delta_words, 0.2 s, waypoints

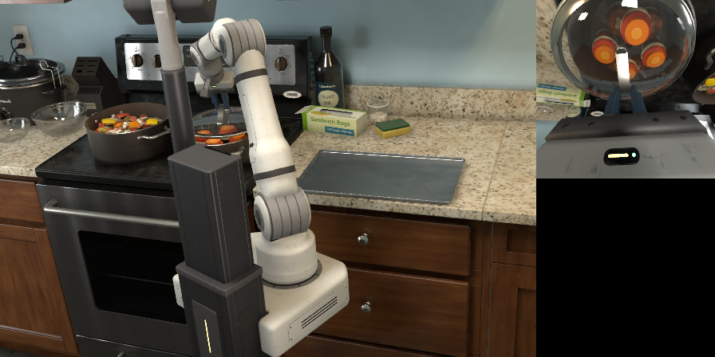R -211 739 2107, 7 88 46, -99 0 15, 18. Base. Camera 923, -4 43 90, 100 10 0

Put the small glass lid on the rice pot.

R left 17 up 2 near 1 tipaway 0 close 18 B500500500
